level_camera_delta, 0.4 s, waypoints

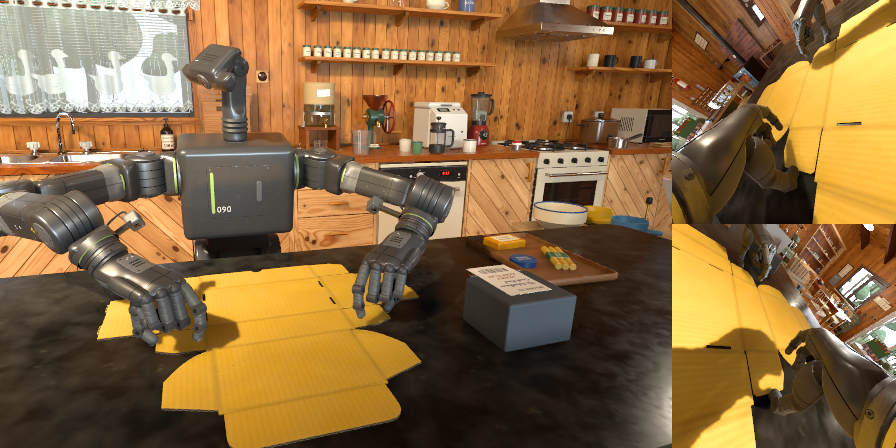R -228 335 589, 23 97 -8, 93 -25 -28, 41, tips 14 8 117, 15 85 119, 6 43 75, -10 40 66, -21 39 59. L 66 335 683, -14 97 -20, 60 24 77, 42, tips 14 -7 118, 15 -86 119, 6 -43 75, -10 -40 66, -21 -39 59. Base. Camera 353, 0 27 96, 100 -1 0

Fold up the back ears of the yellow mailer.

R512480505500500498485t507506498i500500500m500500500r500500500l500500500 L492481498499500502486t508494499m500500500r500500500l500500500 B500500500
